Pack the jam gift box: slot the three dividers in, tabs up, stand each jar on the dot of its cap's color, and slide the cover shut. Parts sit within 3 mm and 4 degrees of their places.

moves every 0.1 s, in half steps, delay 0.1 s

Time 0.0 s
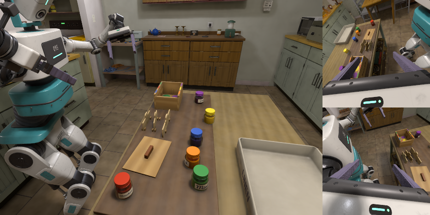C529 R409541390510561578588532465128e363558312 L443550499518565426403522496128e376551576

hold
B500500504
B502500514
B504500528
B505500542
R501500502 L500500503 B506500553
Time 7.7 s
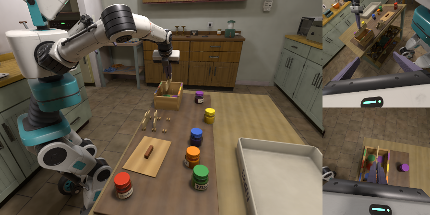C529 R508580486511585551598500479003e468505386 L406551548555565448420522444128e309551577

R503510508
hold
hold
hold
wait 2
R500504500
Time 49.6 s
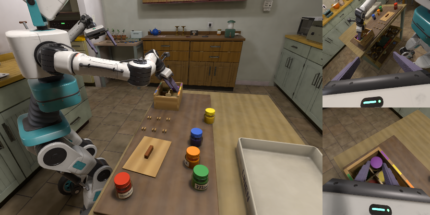C529 R517602498548582531554500416047e476546403 L406550548555565447420522444128e309551577

R501432494500502500521
R503432465500512503500
R504444429500524503500
R505460405500530503500
R506476392501532504500e489482433
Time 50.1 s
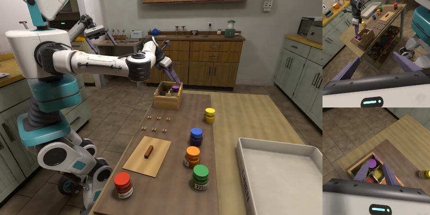C529 R518586488551582525544501410068e476540395 L406550548555565447420522444128e309551577

R508484388501534504500e485480428
R506492387500532503500
R505496388498532504500
R504498386499532506500
R504500386499532506500
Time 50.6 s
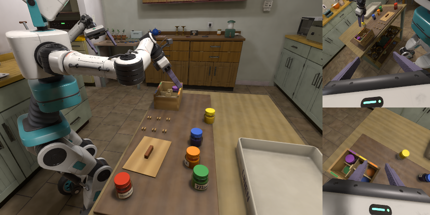C529 R519582461553584511518502402068e472537379 L406550548555565447420522444128e309551577

R505502388498532504500
R505504388498532504500
R504504386500532503500
R504506386500532503500
R503506389501532504500
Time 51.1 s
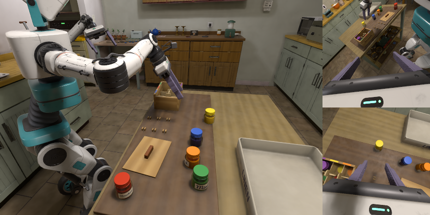C529 R519583426551586494485503401068e459535358 L406550548555565447420522444128e309551577

R503508389499532506500
R502510388498534504500
R502512388500532503500
R503514389500532503500
R503516389501532504500
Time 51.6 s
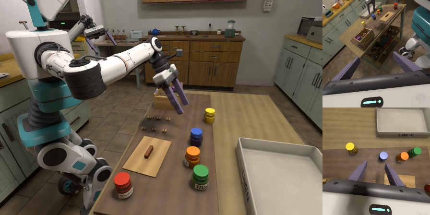C529 R519586396544588480456502410068e446532347 L406550548555565447420522444128e309551577

R503518392499532506500
R503520392498532504500
R502524398500530503500
R503528422501520502500
R504528449500510500500
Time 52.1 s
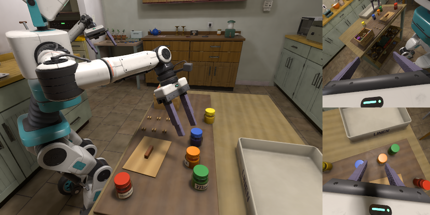C529 R520591367533589469432500427068e438530341 L406550548555565447420522444128e309551577

R502518473
R501508489
hold
hold
hold
